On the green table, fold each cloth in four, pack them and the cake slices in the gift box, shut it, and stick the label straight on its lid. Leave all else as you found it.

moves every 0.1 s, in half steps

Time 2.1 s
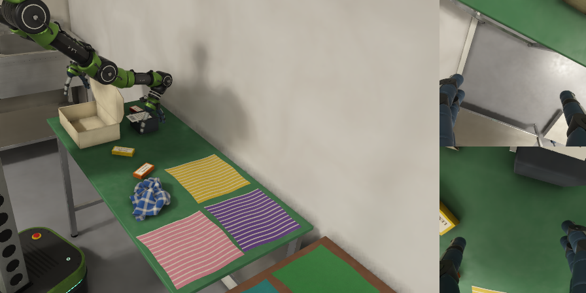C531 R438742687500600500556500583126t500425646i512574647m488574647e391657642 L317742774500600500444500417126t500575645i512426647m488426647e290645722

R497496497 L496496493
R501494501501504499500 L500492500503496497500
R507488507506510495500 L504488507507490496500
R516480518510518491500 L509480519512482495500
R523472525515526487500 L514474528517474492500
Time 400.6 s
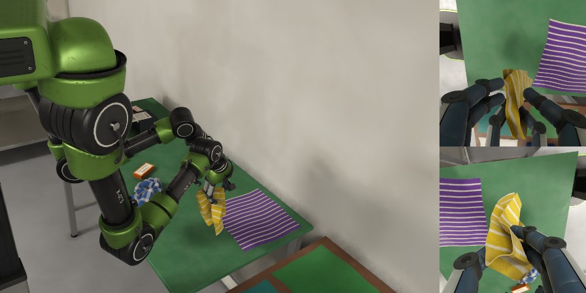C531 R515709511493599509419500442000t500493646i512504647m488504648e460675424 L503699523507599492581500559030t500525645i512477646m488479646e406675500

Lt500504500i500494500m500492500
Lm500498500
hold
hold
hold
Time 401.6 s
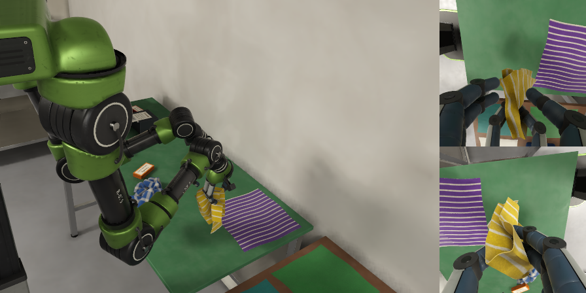C531 R515709511493599509419500442000t500493646i512504647m488504648e460675424 L503699523507599492581500559036t500527645i512474646m488474646e406675500

hold
hold
hold
hold
hold
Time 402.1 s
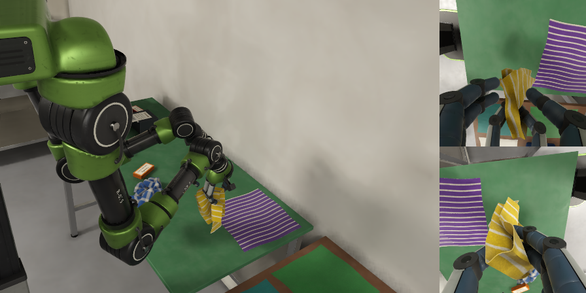C531 R515709511493599509419500442000t500493646i512504647m488504648e460675424 L503699523507599492581500559036t500527645i512474646m488474646e406675500

hold
R502498496 L496482504
R505496493 L491464511
R508492488 L479446527497498500500
R509490486500502500500 L467440541494498500500
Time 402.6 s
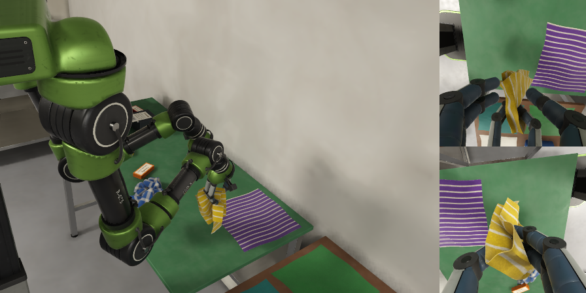C531 R516709510493599509419500442000t500493646i512504647m488504648e460675424 L501693526507599491581500559036t500527645i512474646m488474646e407674500

R510486488500508500500 L462452548482492501500
R510484491501514501500 L462468551470488500500
R514480495503518500500 L462480551459484500500
R519478497501518501500 L461486552456482499500
R520476501501520501500 L459490553456482499500
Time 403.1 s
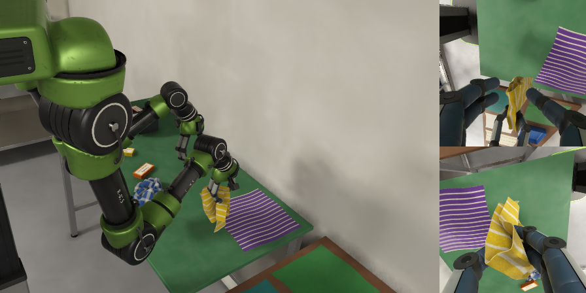C531 R519705509493599511413500451000t500493646i512504647m488504648e461675424 L493687536509594468574515565036t500527645i512474646m488474646e408674507

R521474502501520501500 L459494553456482499500
R517474504503520500500 L462496548457480501500
R514476503503518500500 L467498541457480501500
R508476503503518500500 L472502534457478504500
R507478505503518500500 L473504527459478505500
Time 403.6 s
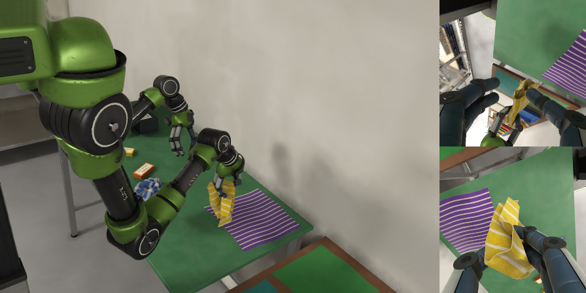C531 R523700510494599514407500464000t500493646i512504647m488504648e464674428 L486687545515580442564537567036t500527645i512474646m488474646e407673514

R506480503504518499500 L476508524459478505500
R506480503504518499500 L475508523459478505500
R506478503504518499500 L476510522459476505500
R506478503504518499500 L475512520459476508500
R506478503503518500500 L475514517459476508500
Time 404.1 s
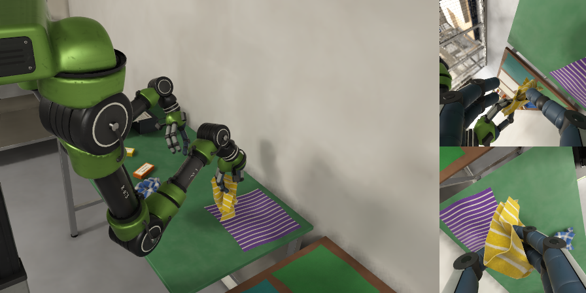C531 R524696511497598517403501476000t500493646i512504647m488504648e464673429 L482689550524560423551560562036t500527645i512474646m488474646e405672519

R507476505503518500500 L478516515460478507500
R508476503504520499500 L480516513459478505500
R507478505504520499500 L483516511459478505500
R506478503504518499500 L484516506459476508500
R506478503504518499500 L486516502460476510500
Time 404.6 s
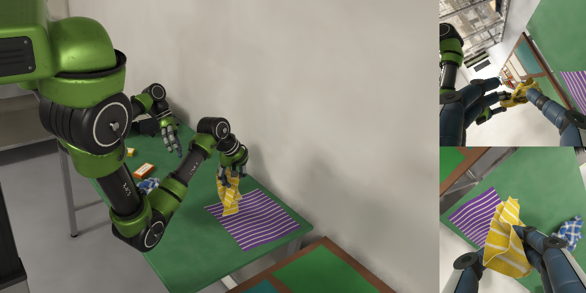C531 R526692512500598520401502490000t500493646i512504647m488504648e466672432 L478692552536536414538579548036t500527645i512474646m488474646e403672522

R507480505506518497500 L487516501461476511500
R505480506507518496500 L489516499461476511500
R504480507507518496500 L489518499460478512500
R504480507507518496500 L489518499460478512500
R505480509506518497500 L492520500460478512500
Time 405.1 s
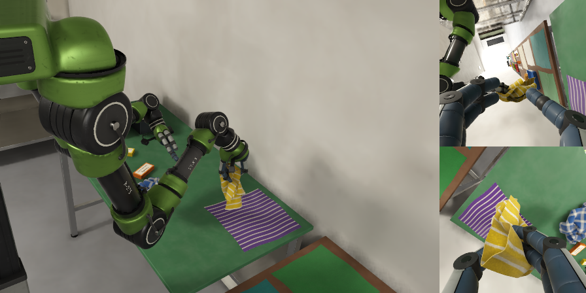C531 R527688514505597524400505502000t500493646i512504647m488504648e466671434 L476695553547515413525592530036t500527645i512474646m488474646e400672522

R504480510506518497500 L490520498461476511500
R502480511507518499500 L490520498461476511500
R502480511507518496500 L492520497460476512500
R501482510507518496500 L492520494460476512500
R502482509507518496500 L492522494460476512500
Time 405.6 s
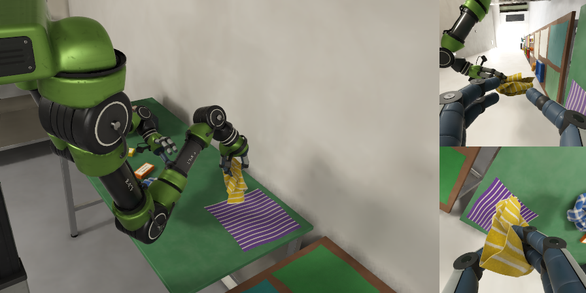C531 R528684517511595528402506517000t500493646i512504647m488504648e467670437 L475699553563493422513599502036t500527645i512474646m488474646e397673520

R502482509509518498500 L492522494460478512500
R504482510507518496500 L493522493460478512500
R501484510507516496500 L495522491460478512500
R501484510507516496500 L496522490461478514500
R501484510509516495500 L498522489461480514500
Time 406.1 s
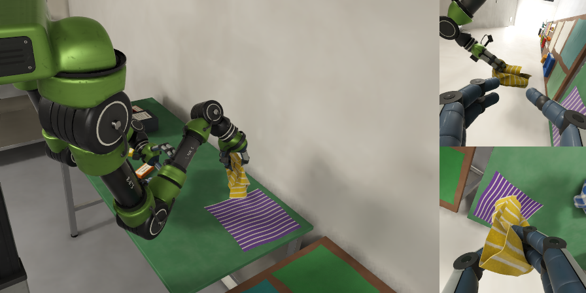C531 R529680520517593532405508529000t500493645i512504647m488504648e467669439 L474704552576479438505596474036t500527645i512474646m488474646e395674517

R501484510509518495500 L498524486458480514500
R500484508509518495500 L499524482458480514500
R500484508509518495500 L501524480458480514500
R499484511509518495500 L502524479458480514500
R499486511509518495500 L502524479458480514500
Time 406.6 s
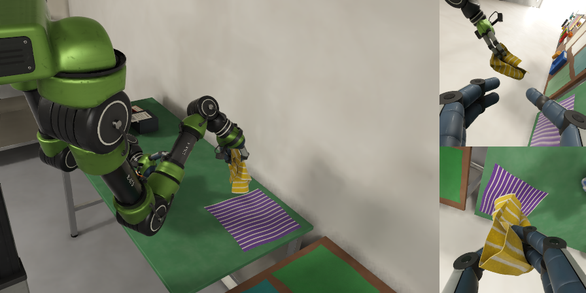C531 R529677523525590535410509542000t500493645i512504647m488504648e466669442 L475709549586471458502584446036t500527645i512474646m488474646e392676512

R498486510509516495500 L504524478460480512500
R500486508510516496500 L505522476461480514500
R500486508512516495500 L505520476461480514500
R500486508510518493500i500477487 L507518475458480514500
R500488508510518493500 L507518475457480512500
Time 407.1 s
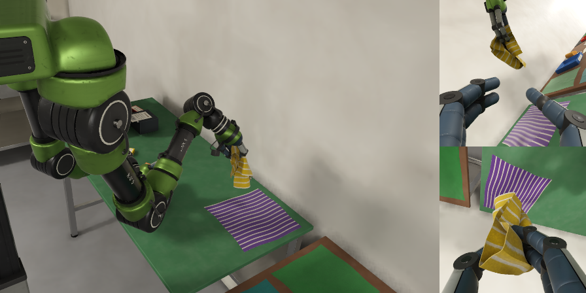C531 R530675525532587537415509552000t500493645i512504647m488504648e466668444 L476714546593471478504567426036t500527645i512474646m488474646e388677504

R500486508510518493500 L508518471457482512500
R500486508510516493500 L511518468457482512500
R499486511510516493500 L513518464458482511500
R500488508510516493500 L516516461457482509500
R500488508510516493500 L516516458457482509500
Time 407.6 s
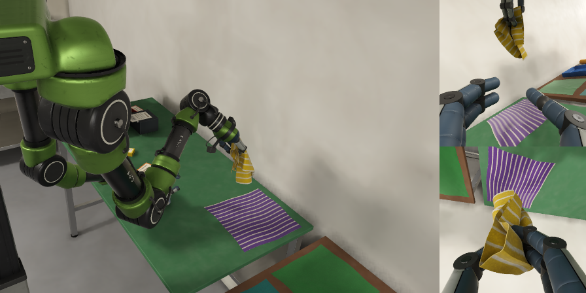C531 R530672528542582539424508564000t500493645i512505647m488504648e465667446 L480718539597476502511539408036t500527645i512474646m488474646e384677495

R500488508512516492500 L519514456456482511500
R500488508512516492500 L522514453456484511500
R500490508512516492500 L523512452457484509500
R498490507510516493500 L525512450457484509500
R498492507509514495500 L520510457464486508500
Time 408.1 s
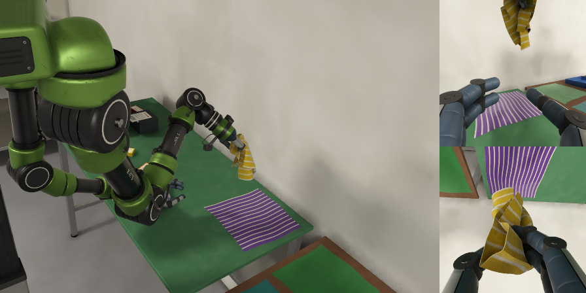C531 R530670530551576540432507573000t500493645i512505647m488504648e464666448 L485721530597487520521509403036t500527645i512474646m488474646e377677488

R498492504507512496500 L516506464471488507500
L508504476
hold
hold
hold
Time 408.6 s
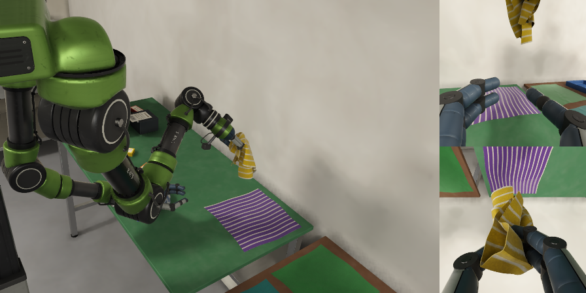C531 R530669531553575540435506576000t500493645i512505647m488504648e464666449 L487722527596491525525500403036t500527645i512474646m488474646e373677487

hold
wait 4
L500498497
hold
hold
R500502494501494499500 L503496497t500496500i500505500m500504500
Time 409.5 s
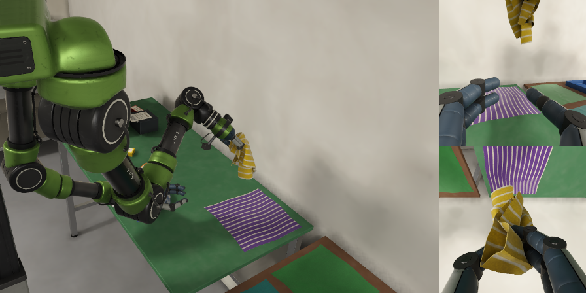C531 R530669531553575540435506576000t500493645i512505647m488504648e464666449 L487722527596491525525500403036t500527645i512474646m488474646e373677487

R500506492501488499500 L506494497500502500500
R501512489500480500500 L510492499m500504500
R501514486500472500500 L513490499500504500500t500500501i500501500m500500501
R502518485500468500500 L517490501500504500500t500494499i500505499m500505499
R502518485501466499500 L518490499500506500500t500498500i500501500m500502500
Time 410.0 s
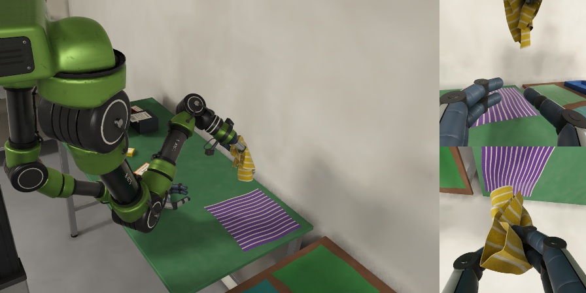C531 R530671530548575546426506567000t500493645i512505647m488504648e463669442 L489721527597491524524500403028t500523645i512479646m488478647e374677488

R502518485501466499500 L520490498t500494498i500505499m500505499
R501518486501466499500 L521490500500506500500t500501500i500499500m500499500
R501518486500466500500 L523490498t500501501i500499501m500499501
R502518487500466500500 L524490500500506500500i500498501
R503518486500466500500 L524490500
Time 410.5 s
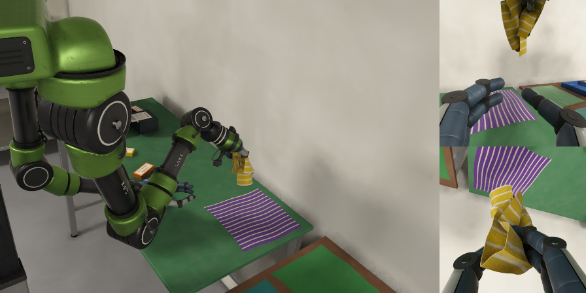C531 R531676528535575557412506547000t500493645i512504647m488504648e462672433 L493719527598491520520500402023t500521645i512481646m488480647e377677490

R502518487501466499500 L526488498500504500500
R502520487501466499500 L528488498500504500500
R503518489501466499500 L530488497500506500500
R503518489500466500500 L531490499
R505518490500466500500 L533490497500506500500
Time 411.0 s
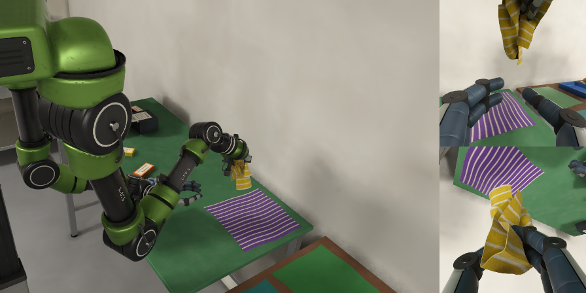C531 R531680526519574564402506521000t500493645i512504647m488504648e462674426 L500717527598491516516500401024t500521646i512480647m488479647e381677493

R503518489500466500500 L536490497
R503520489500466500500 L538490497500506500500
R503518489501466499500 L538490497
R505518490501466499500 L540490496500504500500
R503514492501472499500 L534490496500504500500
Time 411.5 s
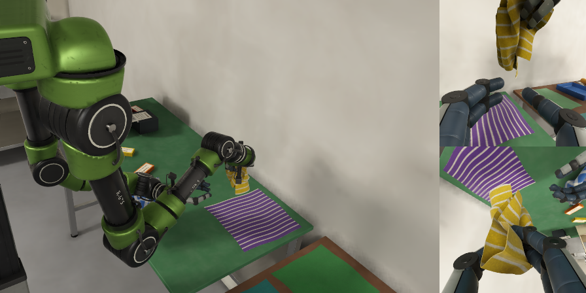C531 R532684524504575566400506499000t500493645i512504647m488504648e463675423 L507715527599491513513500401024t500521646i512480647m488479647e387677497

R503510494500478500500 L527492497
R500506497500486500500
hold
L501498499
L499498499
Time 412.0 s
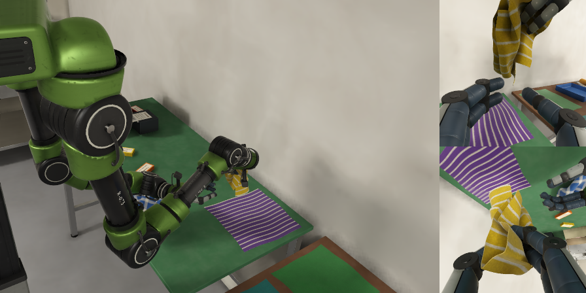C531 R533686523495575566401507486000t500493645i512504647m488504648e464675423 L512714527599491512512500401024t500521646i512480647m488479647e390677499

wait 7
R497498500
L497498500
hold
hold
hold
L504502499t500499500i500501500m500502500
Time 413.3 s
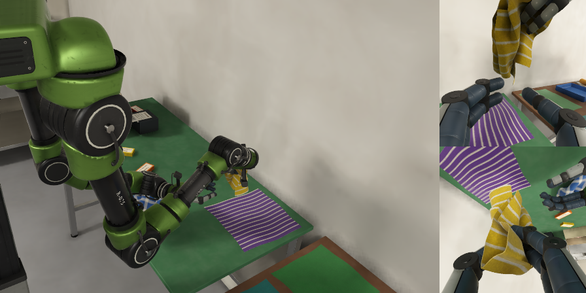C531 R533686524495575567401507486000t500493645i512504647m488504648e464675423 L512714527599491512512500401024t500521646i512480647m488479647e390677499

L510506499t500496499i500503499m500504499
L520510498t500499500i500501500m500501500
L526514498t500496499i500503499m500504499
L530516500t500501500i500500501m500501500
L530516500m500500499
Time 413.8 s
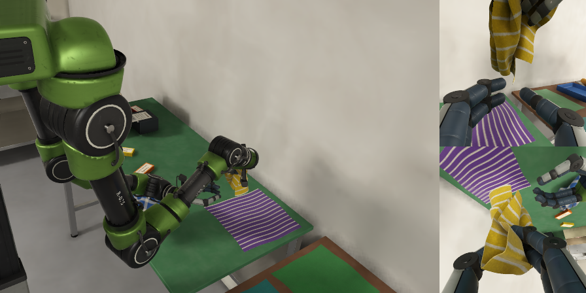C531 R533686524495575566401507486000t500493645i512504647m488504648e464675423 L516717527599491512512500401018t500518645i512482646m488483646e395677501

L533514500m500499500
L533514500
L534512499i500500499
L534510499
L535506500
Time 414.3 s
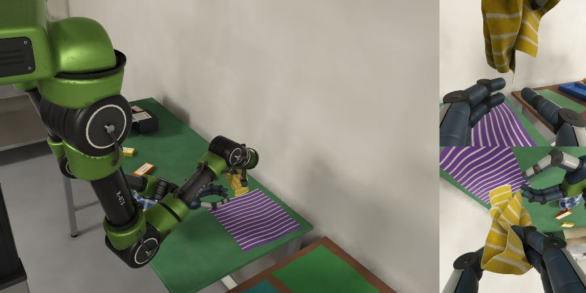C531 R533686524495575567401507486000t500493645i512504647m488504648e464675423 L524720527599491512512500401021t500520645i512482646m488482646e404675505

L535502500
L535498503
L535496503
L535496503
L534494502
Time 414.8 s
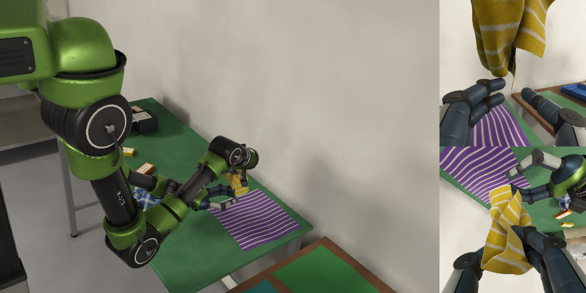C531 R533686524495575567401507486000t500493645i512504647m488504648e464675423 L532720528599491512512500401021t500520645i512482646m488482646e413672509

L531486501
L524478500
R496498498 L516474499
L507476499
L501484499
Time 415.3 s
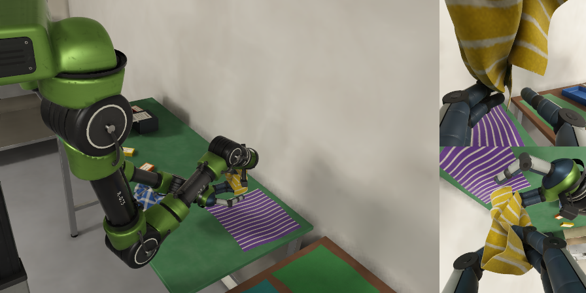C531 R532686524495575567401507486000t500493645i512504647m488504648e463675423 L537716528599491512512500401021t500520645i512482646m488482646e416671510

hold
R499500499
hold
hold
hold
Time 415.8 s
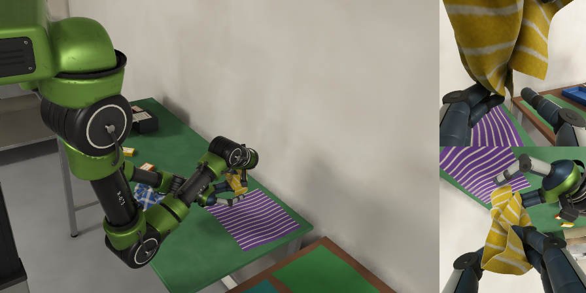C531 R532686524495575567401507486000t500493645i512504647m488504648e463675422 L537716528599491512512500401021t500520645i512482646m488482646e415671509

hold
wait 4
Lt500496500i500504500m500504500
hold
Lt500496500i500504500m500505500
Lt500496500i500504500m500505500
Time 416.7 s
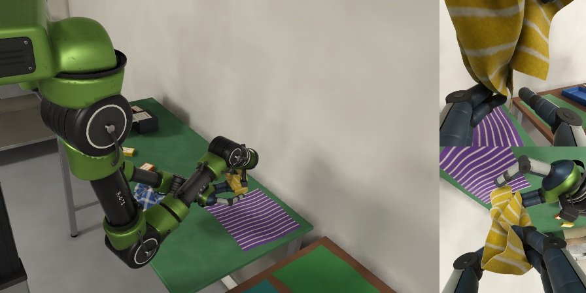C531 R532686524495575567401507486000t500493645i512504647m488504648e463675422 L537716528599491512512500401014t500516645i512485646m488486646e415671509

Lt500496500i500504500m500505500
Lt500496500i500504500m500505500
Lt500496500i500504500m500505500
Lt500496500i500504500m500505500
Lt500496500i500504500m500505500
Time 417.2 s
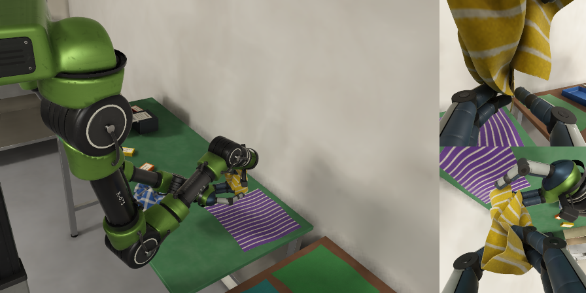C531 R532686524495575567401507486000t500493645i512504647m488504648e463675422 L537716528599491512512500401002t500510645i512491646m488493647e415671509

Lt500496500i500504500m500505500
Lt500496500i500504500m500505500
Lt500495500i500505500m500505500
Lt500494499i500506499
Lt500498499i500507499
Lt500490495i500508496m500509495
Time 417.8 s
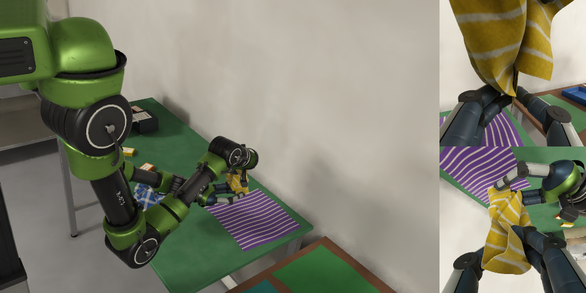C531 R532686524495575566401507486000t500493645i512504647m488504648e463675422 L537716528599491512512500401000t500508647i512494648m488496648e415671509

Lt500479489i500516492m500518491
Lt500469481i500523487m500525486
Lt500469480i500523486m500525485
Li500522487
Lt500471481m500524486
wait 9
R503496497 L496496501504502504500
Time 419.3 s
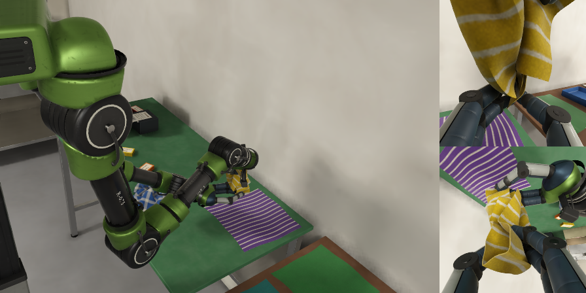C531 R532687524495575566401507486000t500493645i512504647m488504648e464675422 L537716528599491512512500401000t500506646i512496646m488498647e415671509

R507498496500502500500 L491494505511502509500
R514498495500504500500 L487490509520500516500
R519500494500506500500 L481486512526500522500
R522500494500508500500 L480482513529500525500
R523502493500508500500 L478480515530500527500
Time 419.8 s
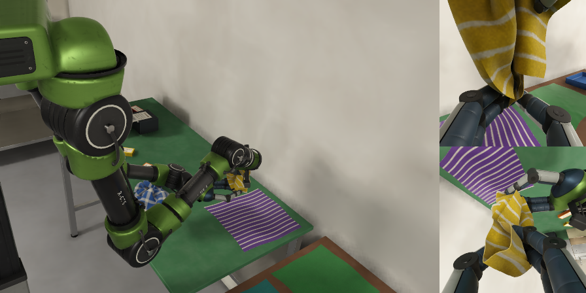C531 R536687523497575567401506489000t500493645i512504647m488504648e465674423 L535714530599502510510514402000t500506645i512497646m488498647e407674506

R522504494500508500500 L481480515531498525500
R522506494500508500500 L481480515531498525500
R519506497500510500500 L482480513531498525500
R517506498500510500500 L482478513530500527500
R514506501500508500500 L484478512530500527500
